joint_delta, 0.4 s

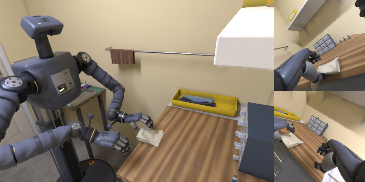R joints 56 57 -81 123 7 -47 80, 536 -133 218, 37 25 -90, 88 22 42, 32, tips 15 24 124, 21 70 125, 4 70 126, -13 70 122, -28 72 109. L joints 34 26 -73 104 -43 -75 91, 575 69 171, 72 3 -69, -69 -10 -72, 48, tips 15 -16 124, 21 -79 125, 4 -80 125, -12 -78 122, -28 -82 109. Torso joints 756. Base. Camera 860 -591 768, -40 81 -44, 91 40 -8

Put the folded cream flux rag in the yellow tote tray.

Rt500500500i500499500m500500500r500499500l500500500 L495500498501494498502485t500494500i500507500m500508500r500507500l500509500 B500500500
